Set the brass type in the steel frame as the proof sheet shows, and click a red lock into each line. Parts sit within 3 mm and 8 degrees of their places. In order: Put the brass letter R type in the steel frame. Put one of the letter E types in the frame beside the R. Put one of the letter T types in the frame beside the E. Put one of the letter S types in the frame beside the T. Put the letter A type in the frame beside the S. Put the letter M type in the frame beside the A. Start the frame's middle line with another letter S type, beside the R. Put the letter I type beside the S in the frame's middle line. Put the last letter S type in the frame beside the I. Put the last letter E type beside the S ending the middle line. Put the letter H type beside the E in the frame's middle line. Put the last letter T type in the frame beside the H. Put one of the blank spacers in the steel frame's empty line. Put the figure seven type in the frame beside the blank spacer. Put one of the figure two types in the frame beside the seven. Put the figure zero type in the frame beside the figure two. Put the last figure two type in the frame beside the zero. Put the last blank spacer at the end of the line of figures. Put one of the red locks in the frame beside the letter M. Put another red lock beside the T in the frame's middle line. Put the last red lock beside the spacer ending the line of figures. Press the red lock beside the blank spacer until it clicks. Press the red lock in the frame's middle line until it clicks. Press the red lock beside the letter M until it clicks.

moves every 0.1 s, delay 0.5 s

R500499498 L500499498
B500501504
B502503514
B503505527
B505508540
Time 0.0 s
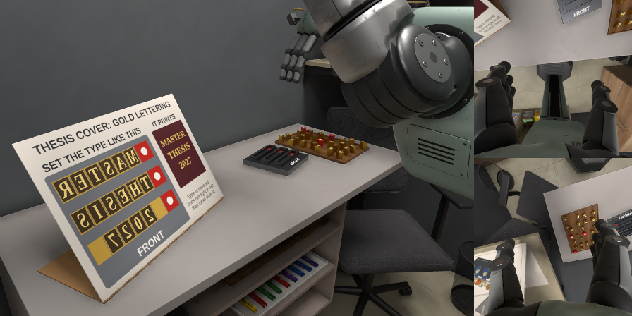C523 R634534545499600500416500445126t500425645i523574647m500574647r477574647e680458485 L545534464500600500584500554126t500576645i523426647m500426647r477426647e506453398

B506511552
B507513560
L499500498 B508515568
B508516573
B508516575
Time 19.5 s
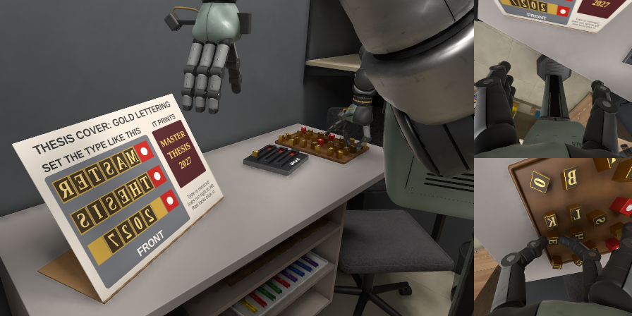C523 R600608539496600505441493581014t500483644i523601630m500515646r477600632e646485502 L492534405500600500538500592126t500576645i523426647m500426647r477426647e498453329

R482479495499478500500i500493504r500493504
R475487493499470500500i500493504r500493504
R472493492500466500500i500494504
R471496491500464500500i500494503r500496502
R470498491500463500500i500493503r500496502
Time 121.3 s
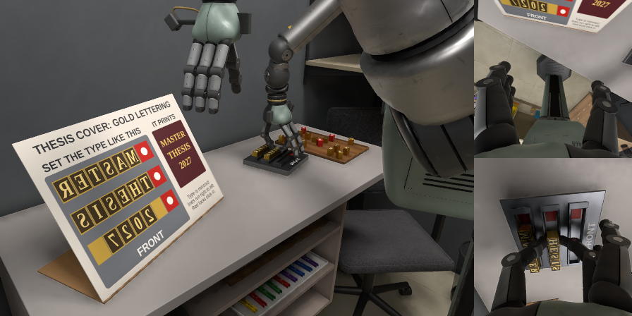C523 R532604523505600497584495446017t500482645i523579645m500517647r477578644e582479515 L492534405500600500538500592126t500576645i523426647m500426647r477426647e498453329

Ri500502499
Rt500499500
R500497499
R500492499
R501487499500499500500i500503498r500503498
R501485501500497500500i500512493r500512493
R502486506500492499500i500513492r500514492e503497499
R503490514500482499500t500499500i500512492r500512492e502500500
R504494521500474500500i500508494r500510493
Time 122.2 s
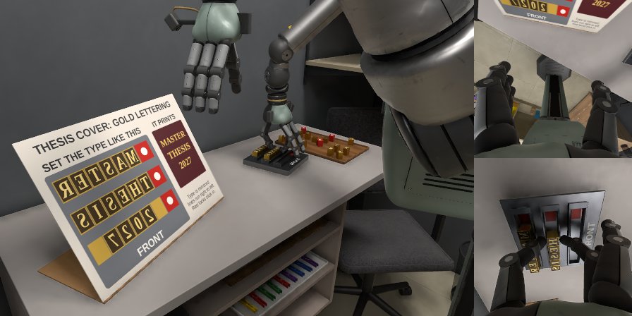C523 R532604523505600497584495446022t500480645i523582644m500519647r477581644e583478514 L492534405500600500538500592126t500576645i523426647m500426647r477426647e498453329

R505497526500469500500i500507494m500501500r500508494
R506498528500466500500i500506495e496502501
R506499528500465500500r500504497e498504503
R506499528500465500500i500504496e495502500
R507499529501466500500
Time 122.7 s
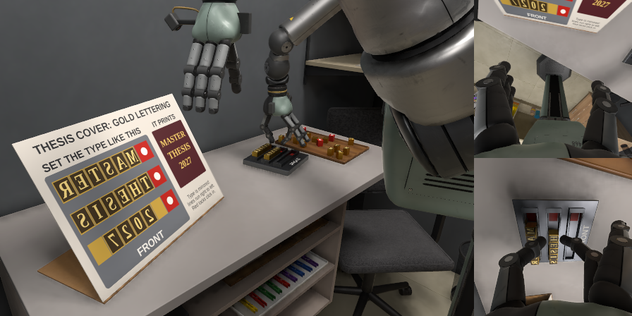C523 R533598527506600498593494464022t500479645i523595636m500519647r477594636e585476513 L492534405500600500538500592126t500576645i523426647m500426647r477426647e498454329

R506499529501465500500e496503501
R506499528500464500500e497506504
R506502528500465500500i500502498e494506503
R506505527500467500500
R506507524500470500500
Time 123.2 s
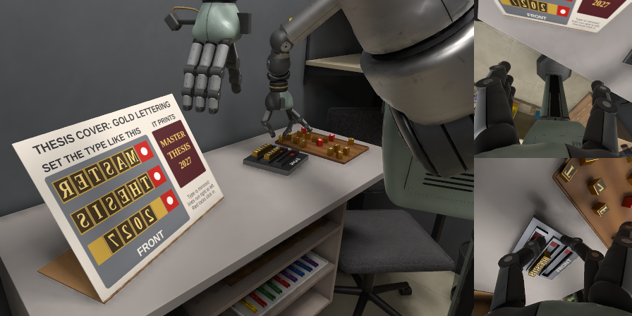C523 R536597543506600501596494526023t500479645i523601631m500520647r477603629e583476513 L492534405500600500538500592126t500576645i523426647m500426647r477426647e498454329

R504507519501476500500i500502498
R503506513501483500500
R502504506500490500500i500505496
R502501502
hold
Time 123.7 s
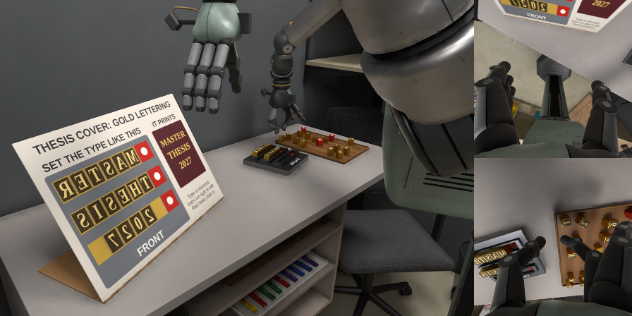C523 R539599559504600504561494579023t500479645i523598633m500520647r477603629e580479514 L492534405500600500538500592126t500576645i523426647m500426647r477426647e498453329

R501499499
Ri500502498
hold
hold
R501502499i500503498
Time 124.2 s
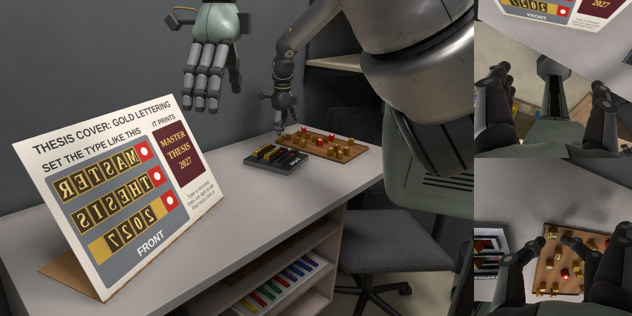C523 R540602565503600505542494590023t500479645i523600631m500520647r477603629e578480515 L492534405500600500538500592126t500576645i523426647m500426647r477426647e498453329

R501505499501501500500
R501508499i500502498
R501510498
R500508499
R500504499
R500501499
hold
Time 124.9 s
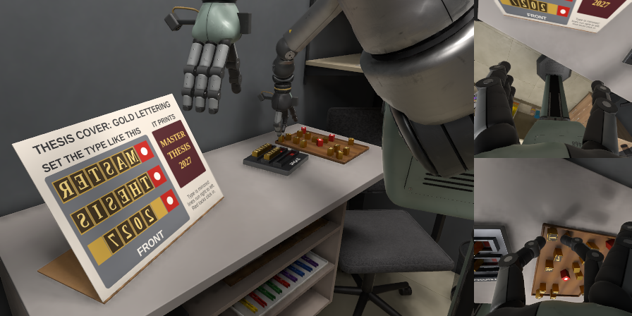C523 R540604565503600506543493590023t500479645i523602629m500520647r477603629e578482515 L492534405500600500538500592126t500576645i523426647m500426647r477426647e498453329

hold
Rt500501500m500498500
Rt500505500m500495500
hold
Rt500505500m500495500
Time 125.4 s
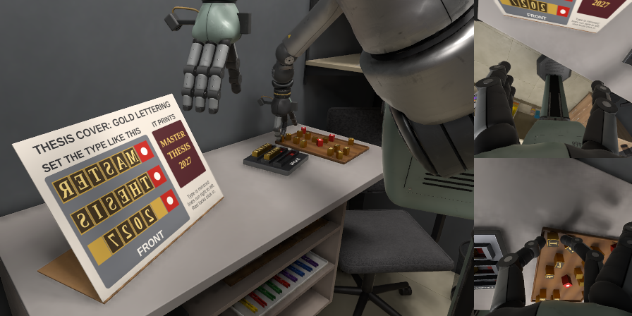C523 R540608565503600506543493590023t500479645i523603629m500520647r477603629e577484516 L492534405500600500538500592126t500576645i523426647m500426647r477426647e498453329

Rt500501500m500498500
Rt500505498i500497502m500490496r500499501
Rt500511495i500494505m500482492r500496504
Rt500514494i500494505m500477489r500492506
R501497498i500494505m500479490r500493506
R501490498t500514494i500494505m500478490r500494505
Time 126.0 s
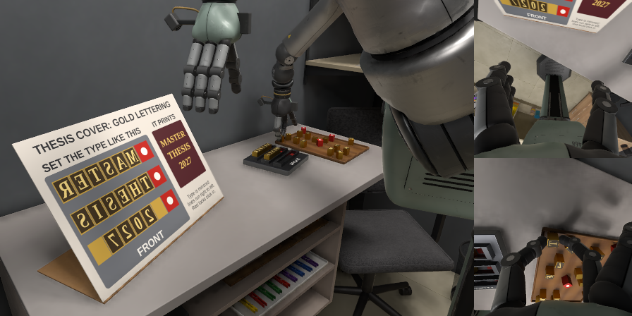C523 R540608565503600506543493590017t500482645i523603629m500517647r477603629e577484516 L492534405500600500538500592126t500576645i523426647m500426647r477426647e498453329

R500482498i500493505r500493505
R500475496500503501500i500493504
R500473493500508500500i500493504
R499477485500517500500i500493504r500495503
R497482476500526500500i500493504r500495503
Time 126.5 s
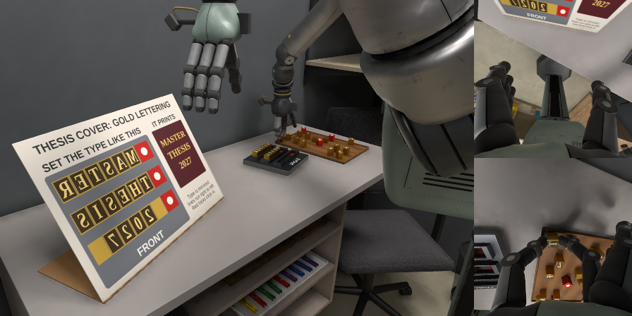C523 R540606565503600506543493590014t500483644i523595635m500515646r477595635e577483516 L492534405500600500538500592126t500576645i523426647m500426647r477426647e498453329

R497488470500533500500i500493504r500495503
R496493468500537500500i500493503r500496502
R497497468500538500500
R497499468500538500500
R497500468500539500500r500498501
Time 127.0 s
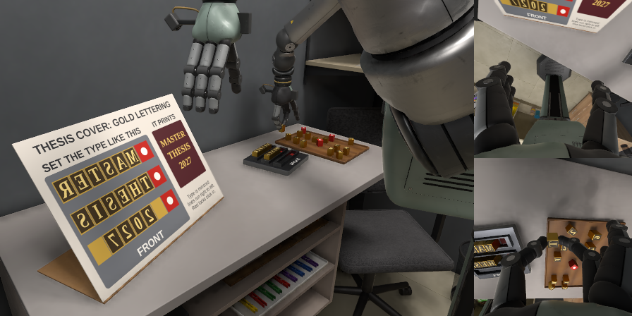C523 R539595559503600505564494577014t500483644i523585642m500515646r477587641e582475513 L492534405500600500538500592126t500576645i523426647m500426647r477426647e498453329

R497500467500538500500
R497501469500536500500
R497502471499535501500
R498503476499528501500
R499503482500521500500r500498501
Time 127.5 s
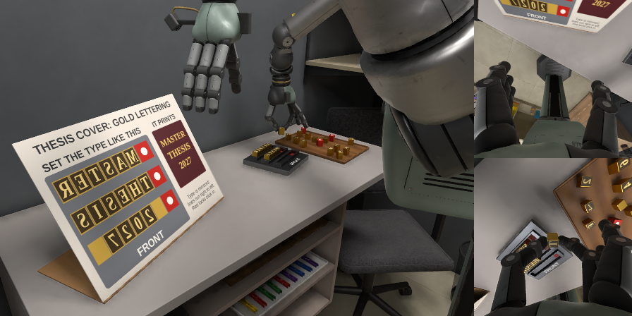C523 R537594542506600502599494516014t500483644i523578645m500515646r477582643e588476514 L492534405500600500538500592126t500576645i523426647m500426647r477426647e498453329

R500502489500512500500
R500501494500505500500
hold
hold
hold
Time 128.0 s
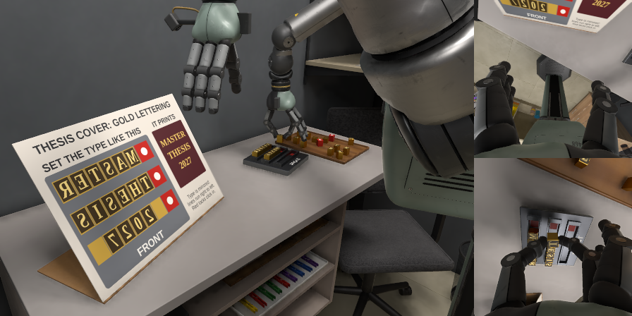C523 R535596528505600498592494461014t500483644i523578645m500515646r477581644e592480516 L492534405500600500538500592126t500576645i523426647m500426647r477426647e498453329

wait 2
R500500499
R501502499499501501500
R501504499498501501500
R501504499
R501504499
R500504498
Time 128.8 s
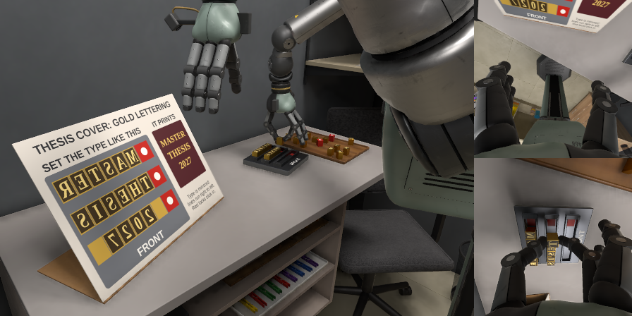C523 R535596527505600497590494457014t500483644i523578645m500515646r477580645e591480517 L492534405500600500538500592126t500576645i523426647m500426647r477426647e498453329

R500504498
R500504499
R501504499
R501505498
R501504498
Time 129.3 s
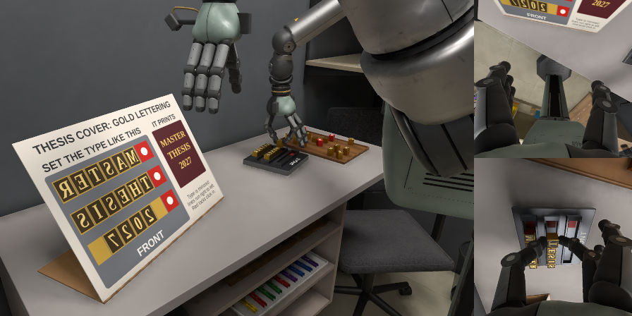C523 R535599527504600495590494456014t500483644i523578645m500515646r477580645e591482518 L492534405500600500538500592126t500576645i523426647m500426647r477426647e498453329

R500503498
R500503498
R500503498
R500502498
hold
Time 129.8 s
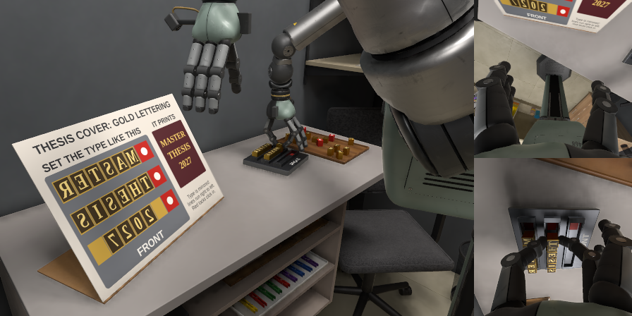C523 R535602527504600496590494456014t500483644i523578645m500515646r477580645e590484518 L492534405500600500538500592126t500576645i523426647m500426647r477426647e498453329

hold
Rt500513495m500481492
R501499499t500506498m500491497
Rt500499500m500500501
Rm500501500
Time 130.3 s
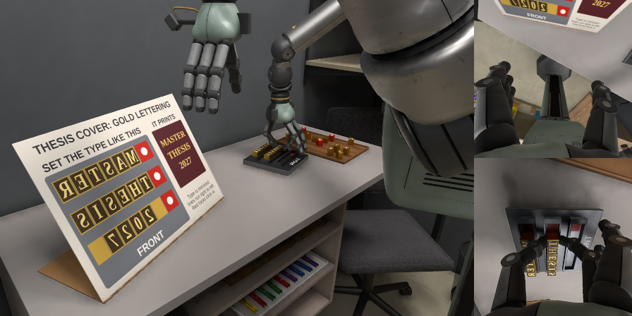C523 R535604527504600495590494456014t500483644i523578645m500515646r477580645e589485519 L492534405500600500538500592126t500576645i523426647m500426647r477426647e498453329

Rt500499500
Rt500499500m500500499
Rt500498500i500502499m500502500r500501499
Rt500497500m500503500
hold
Rt500499500m500501500r500501500
Rr500501500
R500494499
R500488499
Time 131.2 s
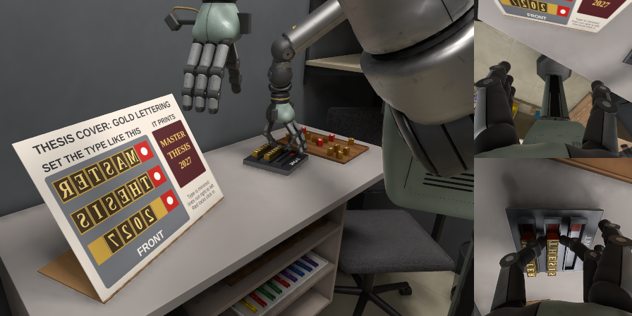C523 R535604527504600496590494456019t500480645i523578644m500518646r477580645e589485519 L492534405500600500538500592126t500576645i523426647m500426647r477426647e498453329

R503485501i500509496r500508495
R506486504t500499500i500515492r500513492
R515488513i500514492m500501500r500516489
R525492524i500513491r500513491
R533495532501501499500i500510492r500509493
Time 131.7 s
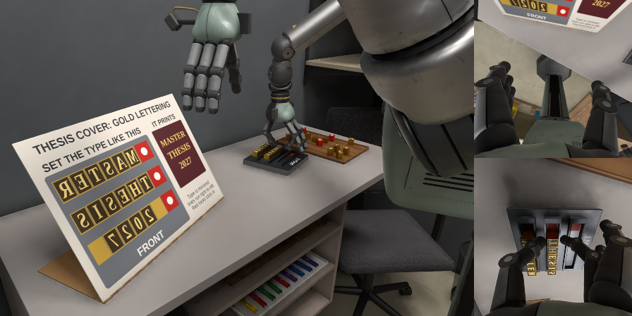C523 R534602527504600496590494456022t500479645i523579644m500519647r477581644e590483518 L492534405500600500538500592126t500576645i523426647m500426647r477426647e498453329

R537498535r500506495
R538499538i500504496
R538501538i500502498
R537503536i500502499
R535506535
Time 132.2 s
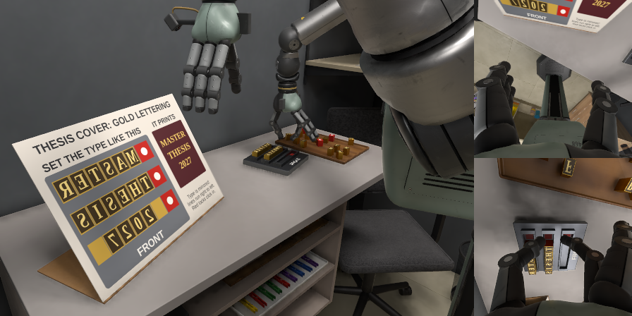C523 R545597537504600496589494455024t500479645i523598633m500520647r477600632e600482518 L492534405500600500538500592126t500576645i523426647m500426647r477426647e498453329

R530507529502500499500
R524508522
R514506513
R507503505
R503500500r500503497
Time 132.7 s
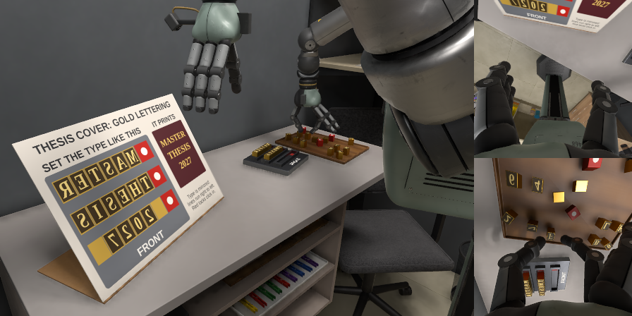C523 R564599557504600496589494455024t500478645i523603629m500520647r477601631e609485518 L492534405500600500538500592126t500576645i523426647m500426647r477426647e498453329

R501499499
hold
hold
hold
R501502499500501500500
